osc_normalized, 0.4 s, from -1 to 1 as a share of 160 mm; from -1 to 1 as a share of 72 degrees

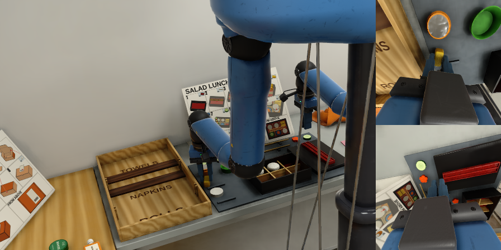R 519 -201 950, 0 0 -100, -100 1 0, 7. L 452 246 891, 0 0 -100, -40 -92 0, 21. Base. Camera -873 639 1762, 87 -23 -43, -31 -94 -12

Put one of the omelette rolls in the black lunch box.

[0.000, 0.000, 0.000, 0.000, 0.000, 0.000, 0.82, -0.005, -0.003, 0.013, 0.000, 0.000, 0.000, 0.58, 0.000, 0.000, 0.000]
